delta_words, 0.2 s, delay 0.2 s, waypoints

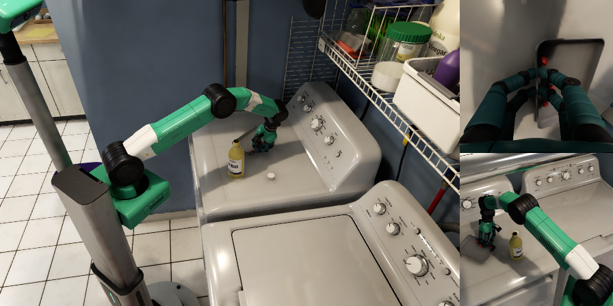R 144 964 1152, -21 96 20, -70 -29 65, 0, tips 18 -5 145, 18 7 146, -18 7 146, -18 -5 145. Camera 1940, 0 65 76, 100 0 0

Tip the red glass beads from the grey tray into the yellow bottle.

R up 23t500530479i500455463m500457465r500540468
